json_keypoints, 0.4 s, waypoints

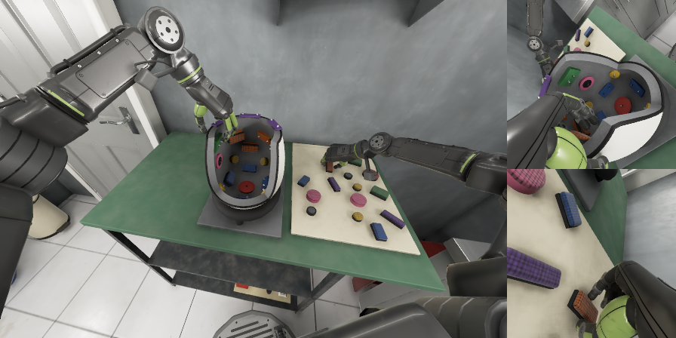R 550 -474 28, 39 -25 -89, 55 83 0, 17, tips 15 24 124, 15 70 125, 6 43 74, -10 40 66, -22 39 59. L 528 -21 266, 28 12 -95, 38 90 22, 44, tips 15 -17 124, 24 -76 125, 7 -77 125, -10 -41 66, -21 -39 59. Base. Camera 105 -24 509, 71 -18 -68, -24 -97 0
{"right": {"points": [503.3, -443.8, 134.1, 539.2, -489.7, 27.5, 559.8, -458.6, 27.6], "thumb": [15.2, 24.4, 124.2], "index": [15.1, 69.8, 124.9], "middle": [6.2, 43.5, 73.7], "ring": [-10.0, 40.3, 65.6], "little": [-21.6, 39.3, 59.2]}, "left": {"points": [494.2, -35.7, 380.7, 539.8, 7.6, 273.6, 515.3, -50.1, 259.1], "thumb": [14.9, -17.2, 124.1], "index": [23.8, -76.4, 125.4], "middle": [6.7, -76.7, 125.2], "ring": [-9.8, -40.5, 65.9], "little": [-21.4, -39.0, 59.2]}, "base": [0.0, 0.0, 0.000]}

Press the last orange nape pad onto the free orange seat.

{"right": {"points": [502.9, -443.4, 131.2, 543.5, -482.4, 24.8, 554.5, -465.7, 24.8], "thumb": [17.2, 49.6, 117.1], "index": [18.2, 45.4, 117.9], "middle": [6.3, 43.3, 72.2], "ring": [-9.9, 40.2, 64.1], "little": [-21.2, 39.3, 58.9]}, "left": {"points": [498.6, -33.8, 365.1, 544.2, 9.4, 257.9, 519.8, -48.3, 243.5], "thumb": [14.8, -17.2, 124.1], "index": [24.0, -76.2, 125.2], "middle": [6.6, -76.8, 125.1], "little": [-21.0, -39.1, 59.1]}}
